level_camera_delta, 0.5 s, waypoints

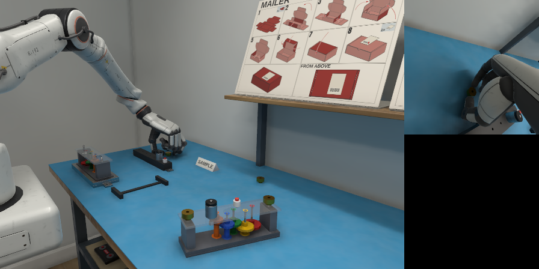R -141 362 1152, 3 100 0, 100 -3 -3, 15, tips 24 41 155, 25 93 157, 9 62 105, -14 57 94, -30 56 85. Base. Camera 361, 0 23 97, 100 1 0

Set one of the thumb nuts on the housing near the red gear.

R500500500499500500491t500505500i501492500m500500501r499500499l500500500 B500500500
